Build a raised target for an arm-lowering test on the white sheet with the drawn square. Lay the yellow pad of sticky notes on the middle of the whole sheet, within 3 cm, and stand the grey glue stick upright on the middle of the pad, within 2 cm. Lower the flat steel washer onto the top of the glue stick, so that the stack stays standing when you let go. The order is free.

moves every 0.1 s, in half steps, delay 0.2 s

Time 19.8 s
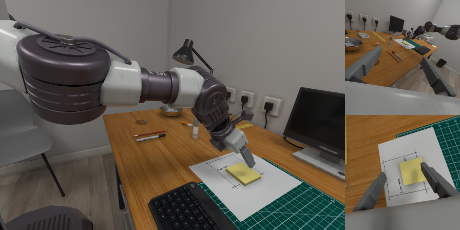C520 R554574369557576530548499412090e464511309 L410538442593508463463495407104e297505501

R441458586502496498500
R441458584502496498500
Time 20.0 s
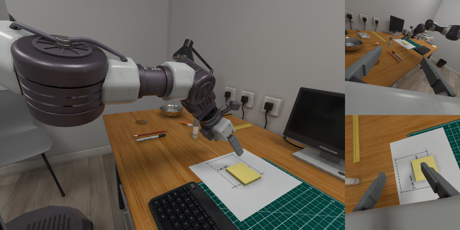C520 R548570378557576532549500413090e464511310 L410538442593508463463495407104e297505501

R441460586502496498500
R443466584502496498500
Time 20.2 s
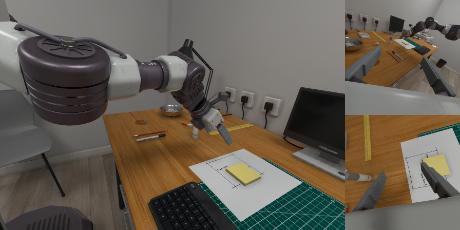C520 R541565388558575533550500413090e465511313 L410538442593508463463495407104e297505501

R447478578502496498500
R451488570502498498500
